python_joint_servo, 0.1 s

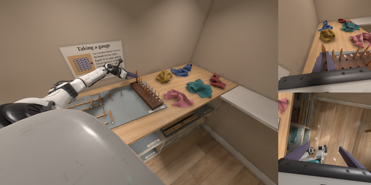R joints 6 114 34 134 -50 91 -109, 274 -280 331, 15 3 -99, -29 -95 -8, 128. L joints 27 62 -18 63 -75 41 -51, 634 552 120, 84 -22 -50, -26 -97 0, 14. Torso joints 387. Base. Head 42 41. Camera 132 57 544, 56 51 -66, 67 -74 0
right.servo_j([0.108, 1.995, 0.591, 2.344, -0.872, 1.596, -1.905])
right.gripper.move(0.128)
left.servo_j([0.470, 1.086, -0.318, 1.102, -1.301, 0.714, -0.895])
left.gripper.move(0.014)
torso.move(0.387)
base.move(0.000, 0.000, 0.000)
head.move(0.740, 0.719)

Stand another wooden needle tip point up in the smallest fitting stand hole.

left.servo_j([0.471, 1.073, -0.322, 1.091, -1.304, 0.708, -0.907])
left.gripper.move(0.000)
head.move(0.738, 0.720)
